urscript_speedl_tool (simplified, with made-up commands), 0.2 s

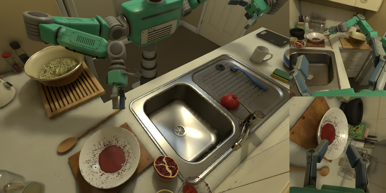R -95 468 331, 6 54 -84, -29 -80 -53, 40. L 402 262 672, -91 7 -40, -40 -39 83, 116. Base. Camera 808, 1 78 63, 100 -1 0

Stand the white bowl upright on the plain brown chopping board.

right: speedl(in_tool([0.005, 0.007, -0.004, 0.00, 0.00, 0.00]), a=5)
right: rq_move(167)
left: speedl(in_tool([0.000, 0.000, 0.000, 0.00, 0.00, 0.00]), a=5)
left: rq_move(0)
set_base([0.000, 0.000, 0.00])
